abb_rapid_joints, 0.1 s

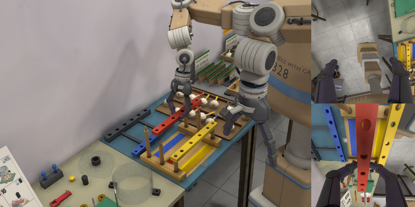R joints 87 86 -105 140 -67 -23 34, 254 -398 195, 24 5 -97, -24 97 -1, 23, tips 0 -19 145, 0 20 146. L joints 133 0 -117 80 -72 46 -102, 399 92 429, 0 0 -100, 0 -100 0, 126, tips 0 75 146, 0 -74 147. Torso joints 634. Base. Camera 917 538 994, -43 -72 -54, -82 56 -8
T_ROB_R: MoveAbsJ [87.1,86.5,-105.1,139.6,-66.6,-22.7,33.9], vmax, fine, tool0;
T_ROB_R: g_MoveTo 23.1;
T_ROB_R: Set_thumb [0.0,-19.4,145.2];
T_ROB_R: Set_index [0.0,20.3,145.9];
T_ROB_L: MoveAbsJ [132.9,-0.2,-116.6,80.2,-72.1,46.4,-102.4], vmax, fine, tool0;
T_ROB_L: g_MoveTo 126.1;
T_ROB_L: Set_thumb [0.0,74.6,146.0];
T_ROB_L: Set_index [0.0,-74.0,146.6];
Set_torso [634.2];
Set_base [0.0,0.0,0.0];

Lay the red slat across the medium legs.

T_ROB_R: MoveAbsJ [87.9,84.6,-112.4,138.8,-60.9,-26.9,32.1], vmax, fine, tool0;
T_ROB_R: g_MoveTo 8.4;
T_ROB_R: Set_thumb [0.0,7.9,131.5];
T_ROB_R: Set_index [0.0,-19.7,124.0];
T_ROB_L: MoveAbsJ [132.8,-0.1,-116.4,80.6,-72.1,46.1,-102.1], vmax, fine, tool0;
Set_torso [635.3];
